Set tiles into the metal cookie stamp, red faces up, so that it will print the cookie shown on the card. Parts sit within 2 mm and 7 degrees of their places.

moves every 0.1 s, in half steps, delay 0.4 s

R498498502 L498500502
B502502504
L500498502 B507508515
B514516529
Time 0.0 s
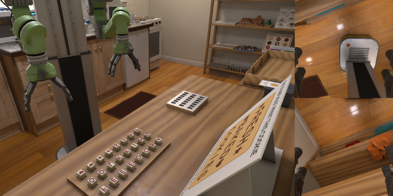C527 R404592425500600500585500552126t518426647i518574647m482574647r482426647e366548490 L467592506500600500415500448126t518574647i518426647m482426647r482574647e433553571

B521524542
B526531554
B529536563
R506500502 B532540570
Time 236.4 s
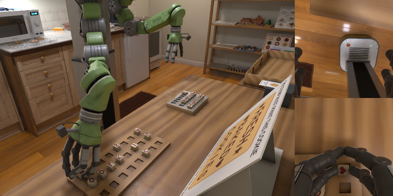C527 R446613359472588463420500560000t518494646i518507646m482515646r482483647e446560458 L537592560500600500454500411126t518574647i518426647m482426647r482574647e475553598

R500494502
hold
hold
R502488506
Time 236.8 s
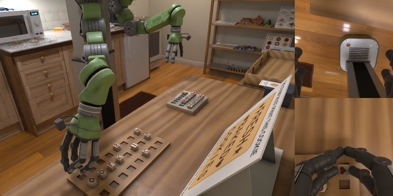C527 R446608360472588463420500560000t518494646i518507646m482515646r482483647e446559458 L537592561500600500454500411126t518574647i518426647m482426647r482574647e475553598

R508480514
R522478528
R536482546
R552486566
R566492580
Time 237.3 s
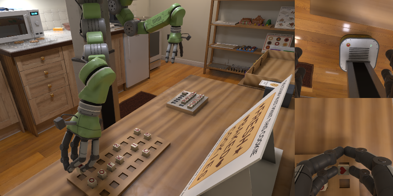C527 R447607360472588463420500560000t518494646i518507646m482515646r482483647e446559458 L537592560500600500454500411126t518574647i518426647m482426647r482574647e475553598

R572496586
R572498588
R572500588
R572500586
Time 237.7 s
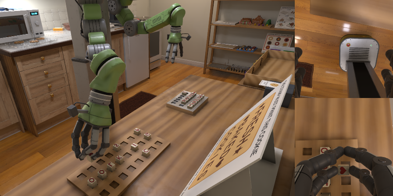C527 R454603369472588462420500560000t518494646i518507646m482515646r482483647e448561465 L537592560500600500454500411126t518574647i518426647m482426647r482574647e475553598

R572500586
R572500586
R572500588
R572500588
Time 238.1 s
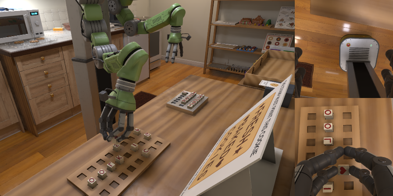C527 R470602387472588462420500560000t518494646i518507646m482515646r482483647e452564477 L537592561500600500454500411126t518574647i518426647m482426647r482574647e475553598

R572500586
R572500586
R572500586
R572500586
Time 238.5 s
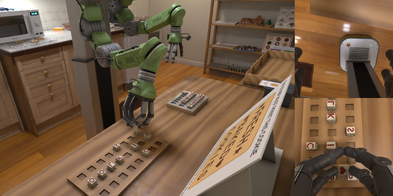C527 R486602405472588462420500560000t518494646i518507646m482515646r482483647e454565485 L537592561500600500454500411126t518574647i518426647m482426647r482574647e475553598

R572500586
R572500586
R572500586
R570500584
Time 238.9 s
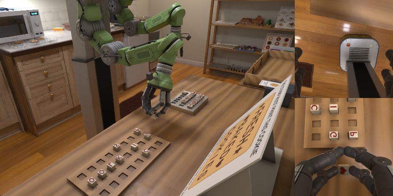C527 R503603424472588462420500560000t518494646i518507646m482515646r482483647e459564491 L537592561500600500454500411126t518574647i518426647m482426647r482574647e475553598

R564504576
R554508566
R540510550
R526508532
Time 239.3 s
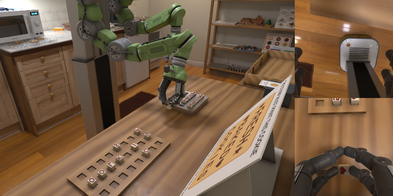C527 R519603442472588462420500560000t518494646i518507646m482515646r482483647e466562495 L537592561500600500454500411126t518574647i518426647m482426647r482574647e475553598

R510504516
R500500506
hold
hold
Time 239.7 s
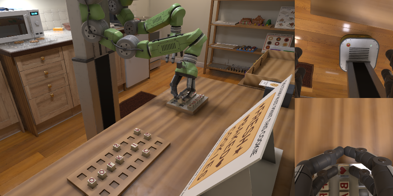C527 R531604456471588462420500560000t518494646i518507646m482515646r482483647e475559498 L537592561500600500454500411126t518574647i518426647m482426647r482574647e475553599

hold
hold
R498500498
hold
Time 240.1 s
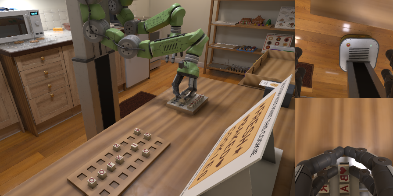C527 R533605458472588463420500560000t518494646i518507646m482515646r482483647e476559498 L537592561500600500454500411126t518574647i518426647m482426647r482574647e475553599

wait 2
R496504500
R496510500
R496514500
R496516500
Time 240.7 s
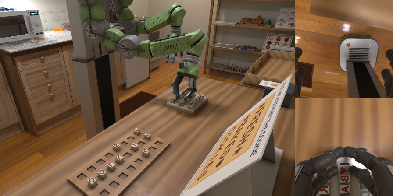C527 R533605458472588463420500560000t518494646i518507646m482515646r482483647e476559498 L537592561500600500454500411126t518574647i518426647m482426647r482574647e475553599

R498516502
R498514502
R498512500
R498510500
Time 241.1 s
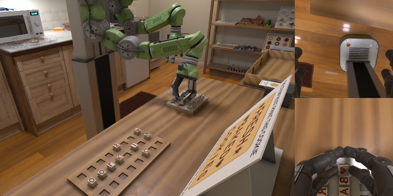C527 R532608458472588463420500560000t518494646i518507646m482515646r482483647e475561498 L537592561500600500454500411126t518574647i518426647m482426647r482574647e475553599

hold
hold
hold
Rt500501499i500498499m500496498r500504498
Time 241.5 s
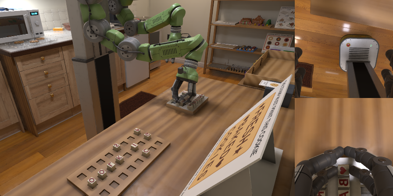C527 R532611458472588463420500560000t518494646i518507646m482515646r482483647e475562498 L537592561500600500454500411126t518574647i518426647m482426647r482574647e475553599

Rt500495500i500504500m500500499r500501499
Rt500488501i500510501m500504500r500499500
Rt500487501i500512501m500505501r500498501
hold
Rm500502500r500498500
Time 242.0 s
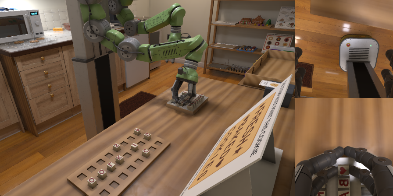C527 R532611458472588463420500560000t518494646i518507646m482515646r482482646e475563498 L537592561500600500454500411126t518574647i518426647m482426647r482574647e475553599

hold
Ri500501500
hold
hold
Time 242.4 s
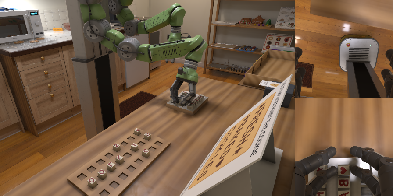C527 R532611458472588463420500560022t518481647i518518647m482520647r482481647e475563498 L537592561500600500454500411126t518574647i518426647m482426647r482574647e475553599

R498490500i500501500
R498480500
R494474496
R486472488
R472476472
R458484456
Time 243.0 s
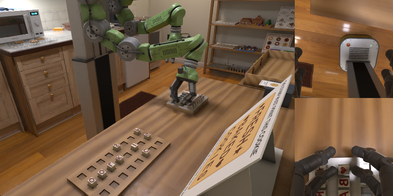C527 R532610458472588463420500560024t518480647i518520647m482520646r482480647e475562498 L537592561500600500454500411126t518574647i518426647m482426647r482574647e475553599

R440492436
R428496422
R424498418
R424500418
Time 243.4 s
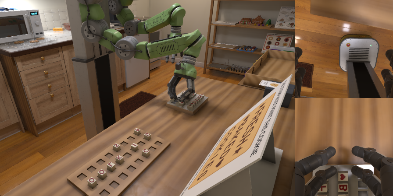C527 R528605454472589463420500560024t518480647i518520647m482520646r482480647e473561498 L537592561500600500454500411126t518574647i518426647m482426647r482574647e475553599

R426500420
R426498420
R424498418
R424498418
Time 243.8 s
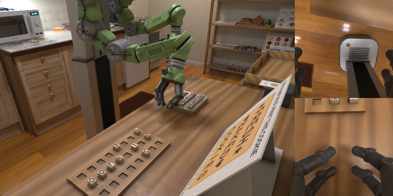C527 R513604437472589463420500560024t518480647i518521647m482520646r482480647e464563494 L537592561500600500454500411126t518574647i518426647m482426647r482574647e475553599

R424500420
R424498420
R426498418
R428500420
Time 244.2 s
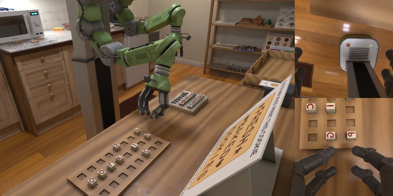C527 R497604419472589463420500560024t518480647i518521647m482520646r482480647e457566491 L537592561500600500454500411126t518574647i518426647m482426647r482574647e475553598

R432506428
R442512438
R458514454
R472516470
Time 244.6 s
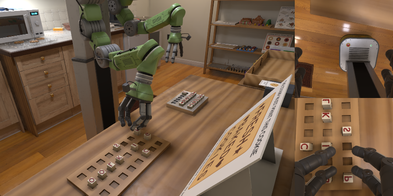C527 R480605401472589463420500560024t518480647i518521647m482520646r482480647e453566485 L537592561500600500454500411126t518574647i518426647m482426647r482574647e475553598

R486508488
hold
R500498502
R500498502
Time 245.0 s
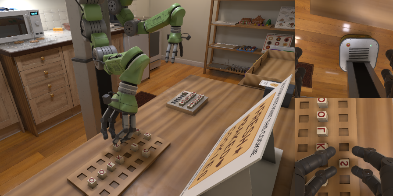C527 R469608389472589463420500560024t518480647i518521647m482520646r482480647e450566479 L537592560500600500454500411126t518574647i518426647m482426647r482574647e475553598

hold
hold
R500498502
R500498504
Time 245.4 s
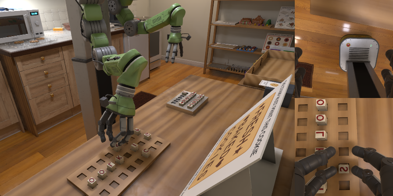C527 R468608388472588463420500560024t518480647i518521647m482520646r482480647e450567479 L537592561500600500454500411126t518574647i518426647m482426647r482574647e475553598

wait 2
R500498502
hold
R500502502
R500512502
R500518502
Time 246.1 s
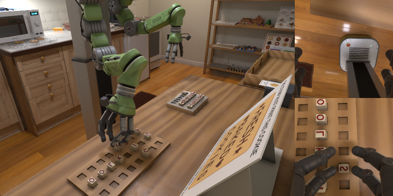C527 R468608388472588463420500560024t518480647i518521647m482520646r482480647e450567479 L537592561500600500454500411126t518574647i518426647m482426647r482574647e475553598

R498520502
R498514502t500505500i500494500m500495500r500505500
R498508502
R500504502t500505500i500494500r500505500
Rt500506500i500494500m500499500r500502500
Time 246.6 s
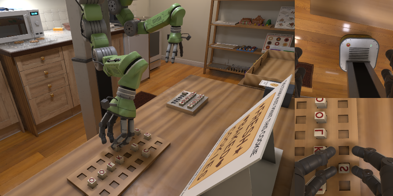C527 R468611388472588463420500560024t518480647i518521647m482520646r482480647e450567479 L537592561500600500454500411126t518574647i518426647m482426647r482574647e475553598

Rt500505500i500494500m500501500r500500499
Rt500505500i500494500r500500499
Rt500505500i500494500
Rt500505500i500494500m500499500
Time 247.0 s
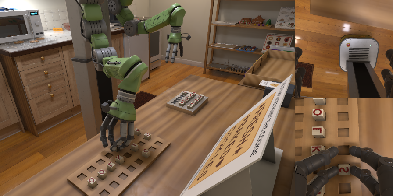C527 R468613388472588463420500560015t518485647i518515647m482517647r482483647e450568479 L537592561500600500454500411126t518574647i518426647m482426647r482574647e475553598

Rt500501499i500498499m500498499
Rt500503498i500494497m500493498r500505499
Rt500507496i500489494m500487495r500511496
Rt500510495i500485492m500483493r500516494
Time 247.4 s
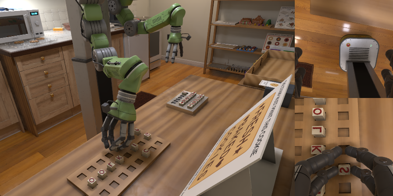C527 R468614388472588463420500560002t518491647i518509647m482518647r482483646e450568479 L537592561500600500454500411126t518574647i518426647m482426647r482574647e475553598

R498496502t500503498i500495497m500493498r500506498
R498492502t500501500i500498499m500497499r500504499
R498486502
R500478502t500501500i500498499r500504499
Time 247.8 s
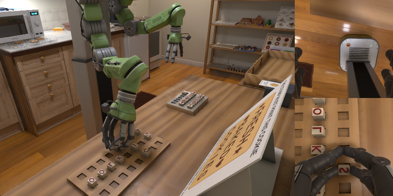C527 R468614388472588463420500560000t518493646i518506646m482516646r482484646e450568479 L537592561500600500454500411126t518574647i518426647m482426647r482574647e475553598

R500474502t500501499
R498474502
R498480502
Rt500502499i500497499
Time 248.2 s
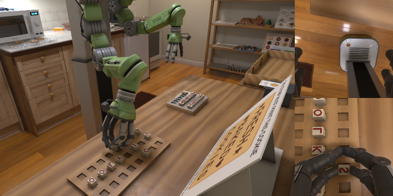C527 R468612388472588463420500560000t518493646i518506646m482516646r482483646e450568479 L537592561500600500454500411126t518574647i518426647m482426647r482574647e475553598

hold
hold
hold
hold
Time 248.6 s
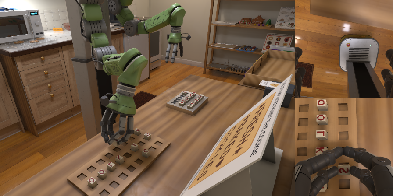C527 R468607388472588463420500560000t518492646i518506646m482516646r482483646e450567479 L537592561500600500454500411126t518574647i518426647m482426647r482574647e475553598

hold
R502488506
R508480512
R520480530
R530482548
R546486566
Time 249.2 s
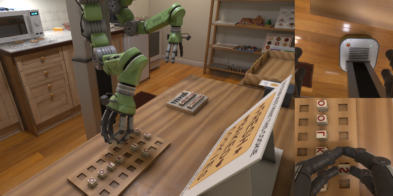C527 R468607388472588463420500560000t518493646i518506646m482516646r482483646e450566479 L537592561500600500454500411126t518574647i518426647m482426647r482574647e475553598

R556492580
R562496588
R562498588
R562500588
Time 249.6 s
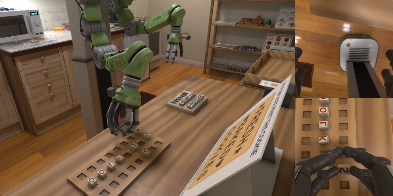C527 R474603396472588462420500560000t518493646i518506646m482516646r482483646e451566482 L537592560500600500454500411126t518574647i518426647m482426647r482574647e475553598

R562500588
R562500588
R562500588
R562500588
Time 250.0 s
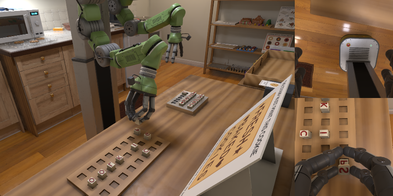C527 R487602414472588462420500560000t518493646i518506646m482516646r482483646e452566490 L537592561500600500454500411126t518574647i518426647m482426647r482574647e475553598

R562500588
R564500588
R564500588
R562498588
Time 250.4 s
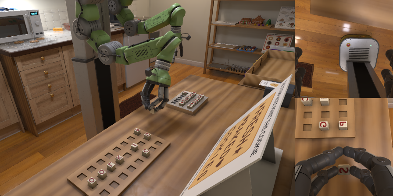C527 R501602433472588462420500560000t518493646i518506646m482516646r482483646e454565495 L537592561500600500454500411126t518574647i518426647m482426647r482574647e475553598

R562498588
R562500588
R560500588
R560498588
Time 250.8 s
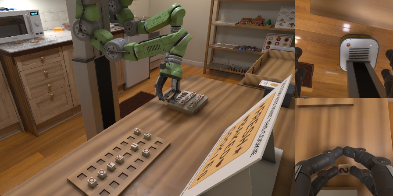C527 R515603452472588462420500560000t518493646i518506646m482516646r482483646e460563498 L537592561500600500454500411126t518574647i518426647m482426647r482574647e475553598

R560498586
R556504578
R548508566
R534510550
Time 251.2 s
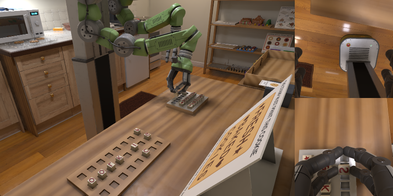C527 R529603471471588462420500560000t518493646i518506646m482516646r482483646e470559503 L537592561500600500454500411126t518574647i518426647m482426647r482574647e475553599

R522510532
R508506516
R500500504
hold
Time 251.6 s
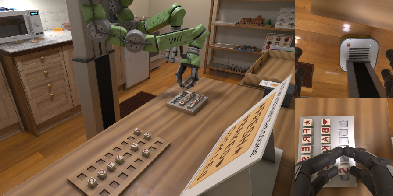C527 R541604487471588462420500560000t518493646i518506646m482516646r482483646e481555508 L537592561500600500454500411126t518574647i518426647m482426647r482574647e475553599

hold
hold
hold
hold
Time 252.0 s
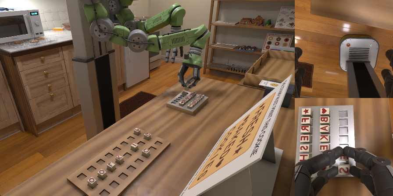C527 R544605490472588462420500560000t518493646i518506646m482516646r482483646e484555510 L537592561500600500454500411126t518574647i518426647m482426647r482574647e475553599

R496500498
hold
hold
hold
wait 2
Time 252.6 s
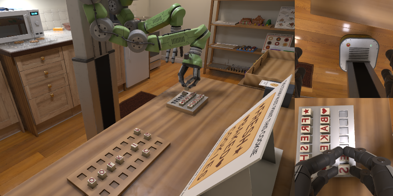C527 R543605490472588463420500560000t518493646i518506646m482516646r482483646e484556510 L537592561500600500454500411126t518574647i518426647m482426647r482574647e475553599

R498498500
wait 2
R498504500
R498510500
R498514500
R498516500e502504500
R498516500e502502500
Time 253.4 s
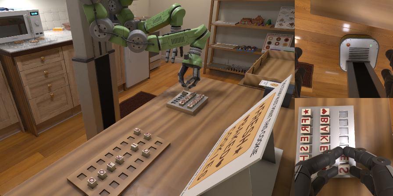C527 R543605489472588463420500560000t518493646i518506646m482516646r482483646e484556510 L537592561500600500454500411126t518574647i518426647m482426647r482574647e475553599

R498514500e502502500
R496512500
R496510500500500500500
R498506500
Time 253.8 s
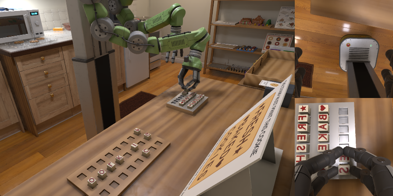C527 R543609489472588463420500560000t518493646i518506646m482516646r482483646e484557510 L537592561500600500454500411126t518574647i518426647m482426647r482574647e475553599

hold
hold
hold
hold
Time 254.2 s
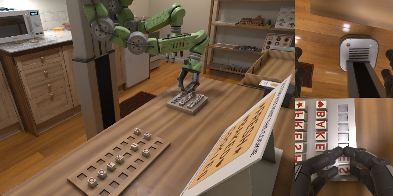C527 R543612490471588463420500560000t518493646i518506646m482516646r482483646e484558510 L537592561500600500454500411126t518574647i518426647m482426647r482574647e475553599

hold
hold
Rt500499500i500501499m500498499r500502499
Rt500492501i500508501m500501500r500499500
Rt500488501i500513501m500503500r500497500
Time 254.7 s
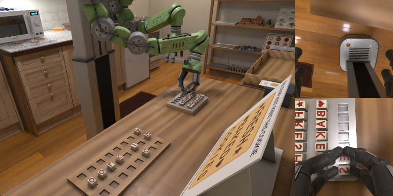C527 R543612490471588463420500560000t518493646i518506646m482516646r482483646e484558510 L537592561500600500454500411126t518574647i518426647m482426647r482574647e475553599

Ri500512501m500504500r500497500
Rt500494500
Ri500504500
hold
hold
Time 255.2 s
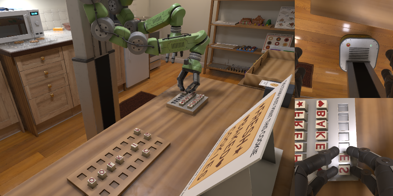C527 R543612490471588463420500560015t518484647i518514646m482518646r482482646e484558510 L537592561500600500454500411126t518574647i518426647m482426647r482574647e475553599

Rm500499500r500499501
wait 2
R498490500m500501500r500498500
R496480498m500501500r500498500
R494472494r500499500
R490472486
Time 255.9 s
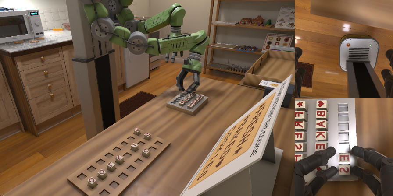C527 R543612490471588463420500560024t518480647i518520647m482520646r482481647e484558510 L537592561500600500454500411126t518574647i518426647m482426647r482574647e475553599

R478476468
R468482446
R456490426
R446496412
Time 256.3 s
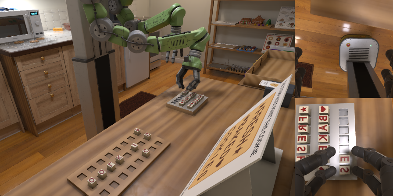C527 R543607489472588463420500560024t518480647i518520647m482521646r482479647e484556509 L537592561500600500454500411126t518574647i518426647m482426647r482574647e475553599

R442500406
R444500404
R444500404
R444498406
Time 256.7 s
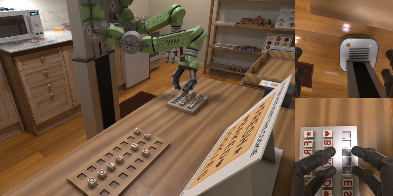C527 R535604476472589463420500560024t518480647i518520647m482521646r482479647e478556505 L537592561500600500454500411126t518574647i518426647m482426647r482574647e475553599

R444498406
R442500406
R444500408
R444498408
